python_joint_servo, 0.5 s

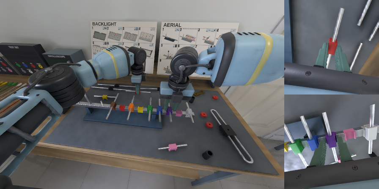R joints 143 24 -109 100 -70 78 71, 493 -87 111, 0 0 -100, -1 -100 0, 27. L joints 122 7 -91 49 93 -91 -49, 653 77 66, 0 -1 -100, 100 -1 0, 17. Torso joints 373. Base. Camera 210 8 432, 74 7 -67, 10 -99 0
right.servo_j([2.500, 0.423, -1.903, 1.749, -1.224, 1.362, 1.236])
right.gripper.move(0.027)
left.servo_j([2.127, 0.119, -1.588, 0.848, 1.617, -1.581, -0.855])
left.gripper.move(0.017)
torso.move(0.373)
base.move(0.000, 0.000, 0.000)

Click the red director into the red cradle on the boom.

right.servo_j([2.505, 0.424, -1.899, 1.747, -1.218, 1.369, 1.234])
right.gripper.move(0.000)
left.gripper.move(0.000)
